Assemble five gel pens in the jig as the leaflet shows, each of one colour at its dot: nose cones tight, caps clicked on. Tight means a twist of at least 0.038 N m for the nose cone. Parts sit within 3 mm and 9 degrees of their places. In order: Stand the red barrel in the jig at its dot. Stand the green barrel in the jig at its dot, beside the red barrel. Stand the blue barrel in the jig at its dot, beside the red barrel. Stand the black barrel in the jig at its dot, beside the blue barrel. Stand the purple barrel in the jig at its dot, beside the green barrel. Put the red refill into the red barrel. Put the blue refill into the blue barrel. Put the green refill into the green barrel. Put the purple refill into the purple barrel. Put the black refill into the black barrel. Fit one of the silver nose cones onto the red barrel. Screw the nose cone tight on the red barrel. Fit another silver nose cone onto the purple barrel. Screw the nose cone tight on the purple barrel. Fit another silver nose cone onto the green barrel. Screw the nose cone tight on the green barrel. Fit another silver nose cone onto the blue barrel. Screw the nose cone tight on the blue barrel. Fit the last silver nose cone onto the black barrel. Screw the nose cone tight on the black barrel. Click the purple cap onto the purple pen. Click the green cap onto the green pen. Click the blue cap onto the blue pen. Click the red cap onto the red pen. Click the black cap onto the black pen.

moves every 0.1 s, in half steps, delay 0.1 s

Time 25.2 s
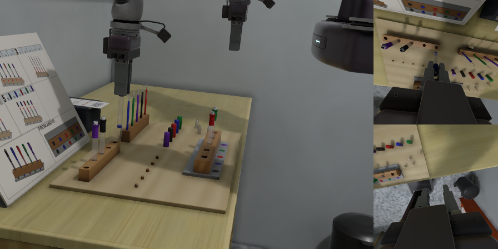C515 R538533594501600499518500598034e567415574 L469553511498600500517500599013e520452487

L592494482
L604504481
Re499500497 L609510480e531454505
L609512480
L607512480
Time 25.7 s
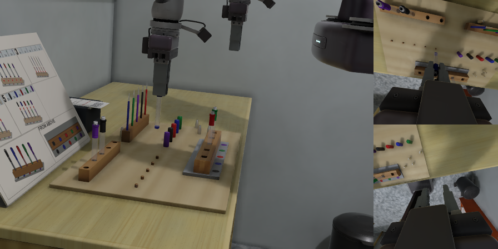C515 R538533594501600499518500598034e567415574 L494553507498600500517500599013e530438488

L605514480
L590514483
L570516486
L543518491
L523518494
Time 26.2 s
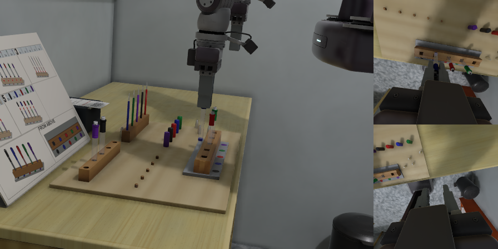C515 R538533594501600499518500598034e566416574 L516558503499600500517500598013e536436490

L508510497
hold
hold
hold
L503502499
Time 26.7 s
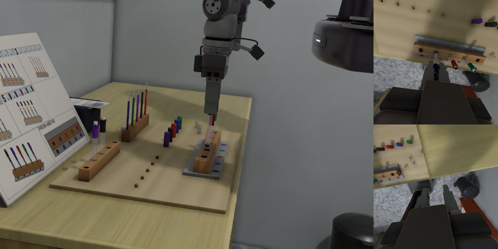C515 R538533594501600499518500598034e567416574 L518560502499600500517500599013e536437490

L503506499
L503510499
L501510498
L501510498
L502510496
